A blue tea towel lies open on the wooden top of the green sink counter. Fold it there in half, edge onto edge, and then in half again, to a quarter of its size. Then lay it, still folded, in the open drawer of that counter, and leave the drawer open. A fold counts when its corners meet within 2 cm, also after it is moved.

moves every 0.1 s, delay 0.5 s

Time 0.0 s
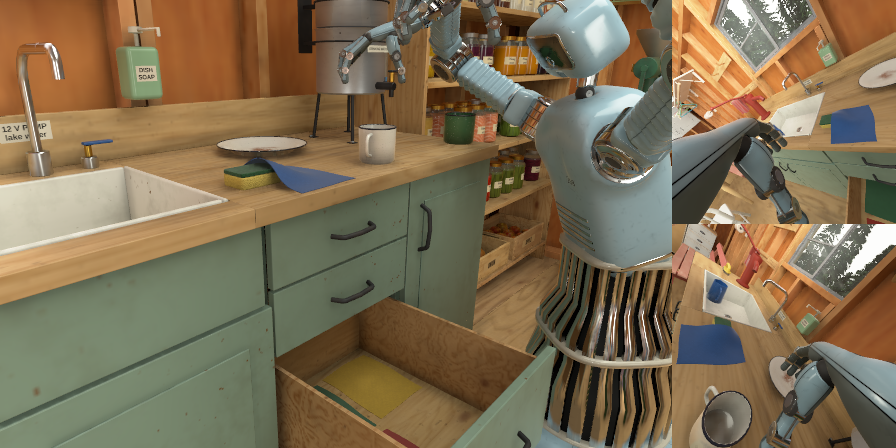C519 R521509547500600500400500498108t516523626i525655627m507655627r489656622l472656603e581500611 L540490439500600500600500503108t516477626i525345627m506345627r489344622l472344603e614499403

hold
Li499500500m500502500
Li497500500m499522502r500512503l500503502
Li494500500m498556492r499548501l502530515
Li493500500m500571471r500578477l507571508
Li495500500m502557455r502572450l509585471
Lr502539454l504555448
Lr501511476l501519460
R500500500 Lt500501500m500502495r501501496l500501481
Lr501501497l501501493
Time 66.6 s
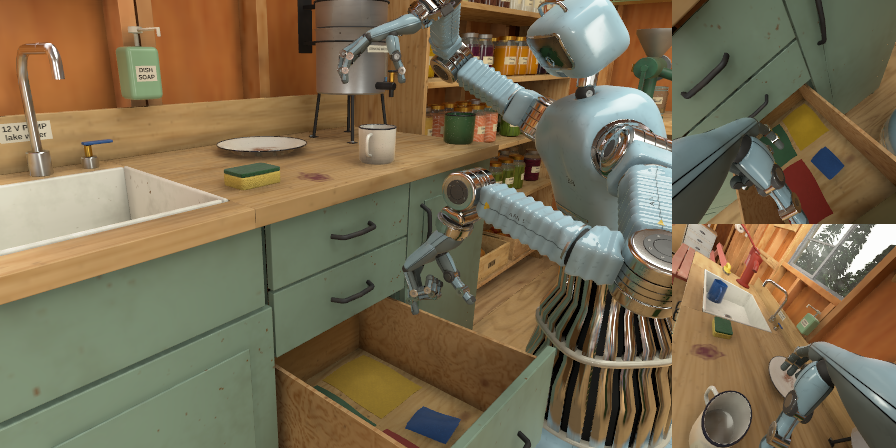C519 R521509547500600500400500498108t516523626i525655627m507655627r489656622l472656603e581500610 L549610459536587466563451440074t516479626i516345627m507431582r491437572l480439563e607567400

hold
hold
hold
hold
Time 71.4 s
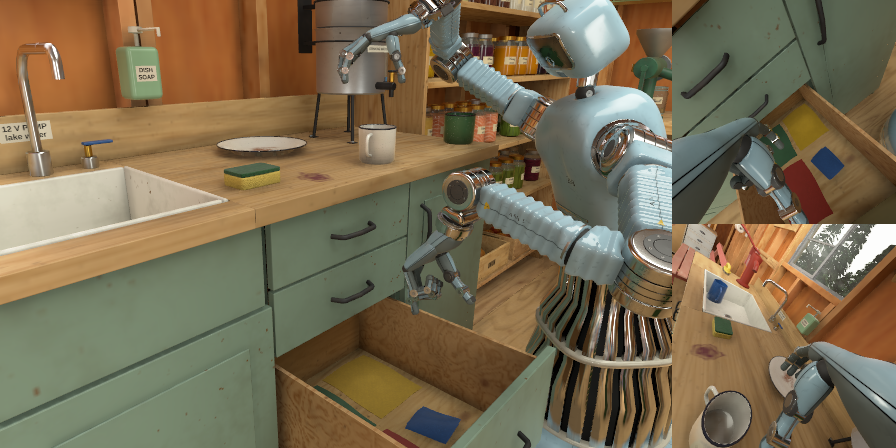C519 R521509547500600500400500498108t516523626i525655627m507655627r489656622l472656603e581500610 L549610459536587466563451440074t516479626i516345627m507431582r491437572l480439563e607567400

hold
hold
hold
hold
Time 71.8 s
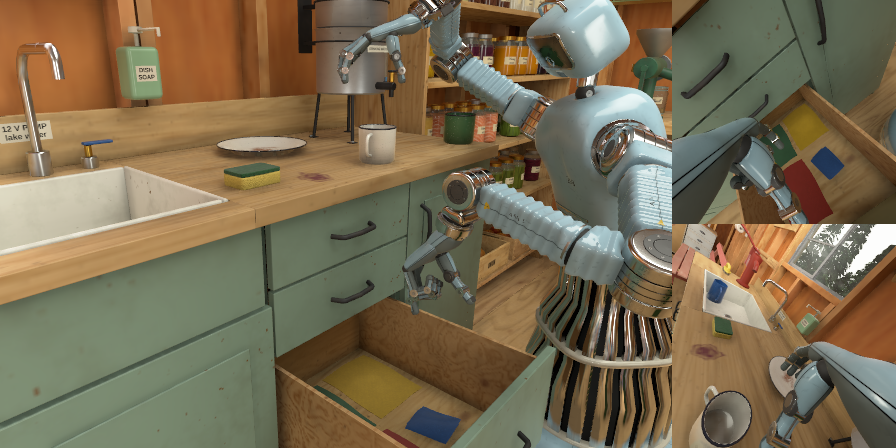C519 R521509547500600500400500498108t516523626i525655627m507655627r489656622l472656603e581500610 L549610459536587466563451440074t516479626i516345627m507431582r491437572l480439563e607567400

hold
hold
hold
hold
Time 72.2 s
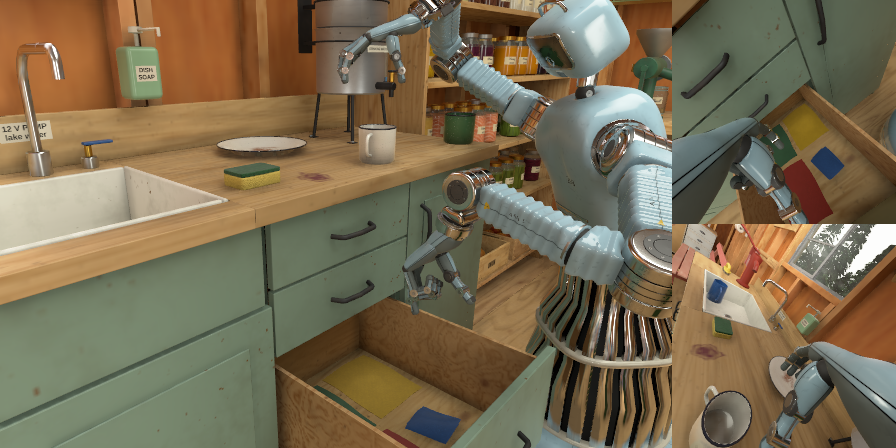C519 R521509547500600500400500498108t516523626i525655627m507655627r489656622l472656603e581500610 L549610459536587466563451440074t516479626i516345627m507431582r491437572l480439563e607567400

hold
hold
hold
hold
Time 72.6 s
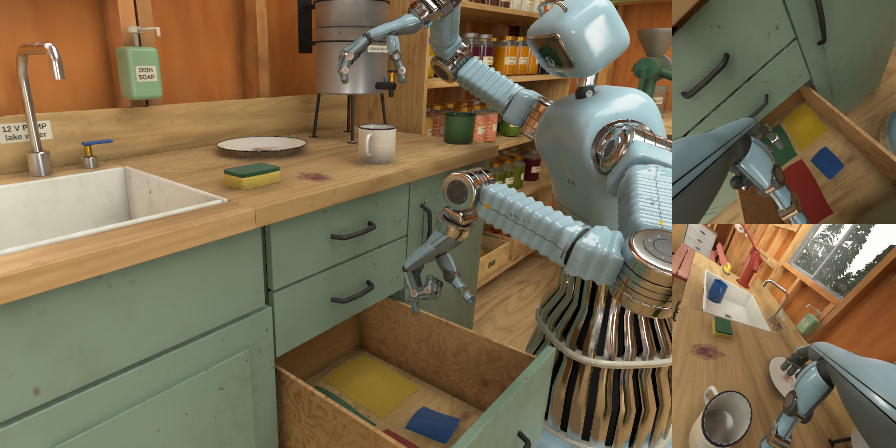C519 R521509547500600500400500498108t516523626i525655627m507655627r489656622l472656603e581500610 L549610459536587466563451440074t516479626i516345627m507431582r491437572l480439563e607567400

hold
hold
hold
hold
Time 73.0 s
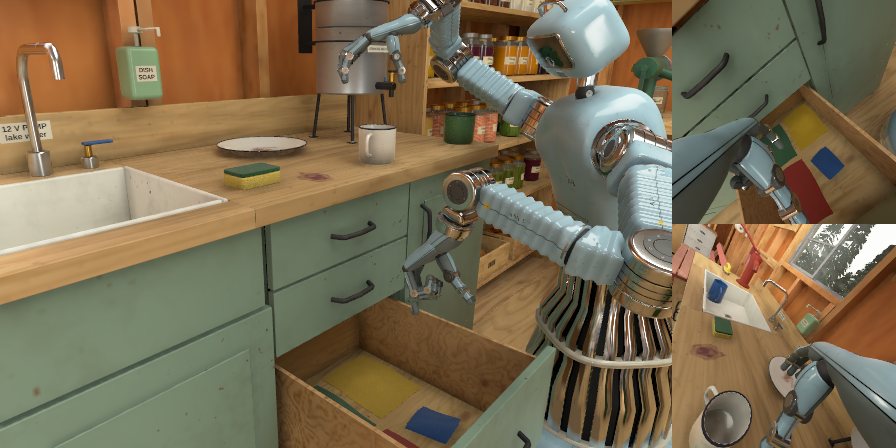C519 R521509547500600500400500498108t516523626i525655627m507655627r489656622l472656603e581500610 L549610459536587466563451440074t516479626i516345627m507431582r491437572l480439563e607567400

hold
hold
hold
hold
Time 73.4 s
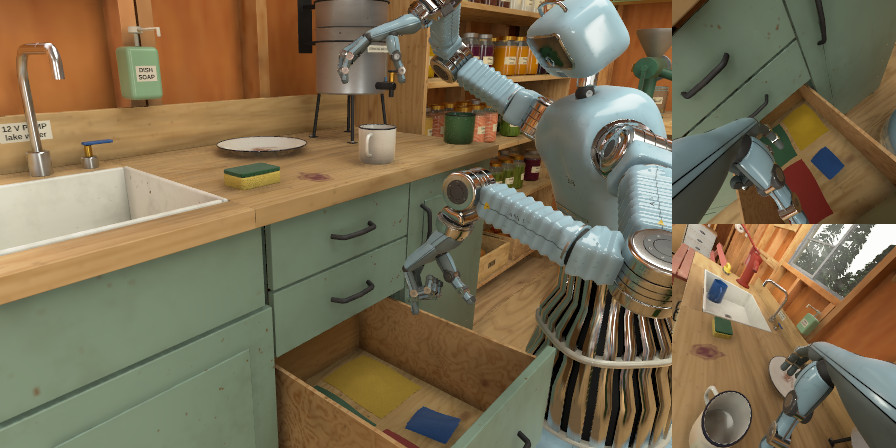C519 R521509547500600500400500498108t516523626i525655627m507655627r489656622l472656603e581500610 L549610459536587466563451440074t516479626i516345627m507431582r491437572l480439563e607567400

hold
hold
hold
hold
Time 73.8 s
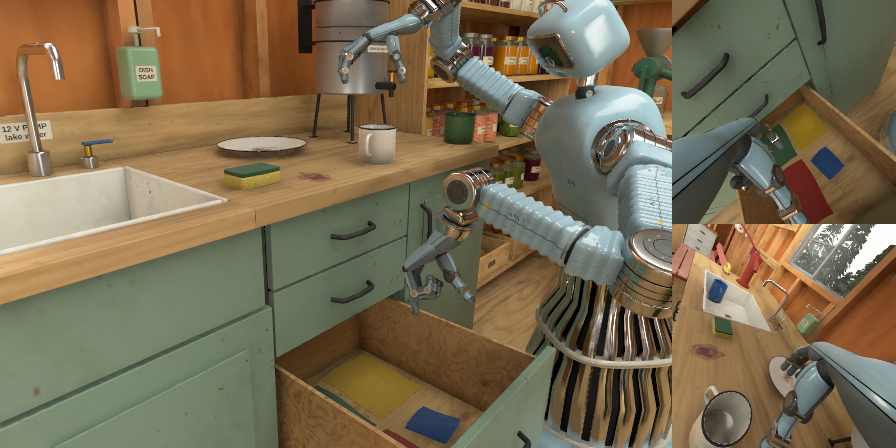C519 R521509547500600500400500498108t516523626i525655627m507655627r489656622l472656603e581500610 L549610459536587466563451440074t516479626i516345627m507431582r491437572l480439563e607567400

hold
hold
hold
hold
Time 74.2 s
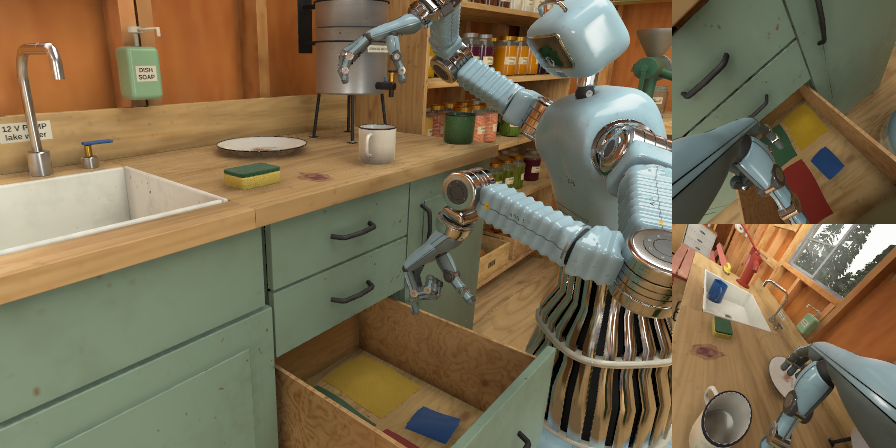C519 R521509547500600500400500498108t516523626i525655627m507655627r489656622l472656603e581500610 L549610459536587466563451440074t516479626i516345627m507431582r491437572l480439563e607567400

hold
hold
hold
hold
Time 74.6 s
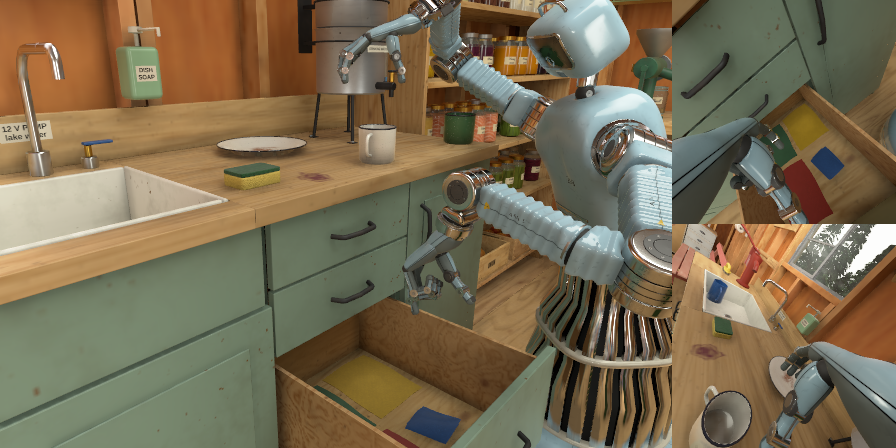C519 R521509547500600500400500498108t516523626i525655627m507655627r489656622l472656603e581500610 L549610459536587466563451440074t516479626i516345627m507431582r491437572l480439563e607567400

hold
hold
hold
hold
